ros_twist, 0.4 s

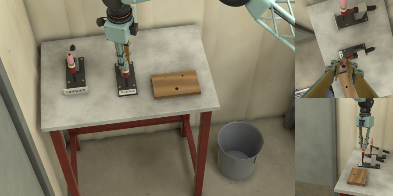R 666 767 179, 0 0 -100, 91 -41 0, 23. Camera -609 799 1593, 61 -5 -79, -13 -99 -3

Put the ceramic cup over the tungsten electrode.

twist: {linear: {x: 0.000, y: 0.000, z: 0.000}, angular: {x: 0.00, y: 0.00, z: -0.14}}
gripper: {position: 0.020}
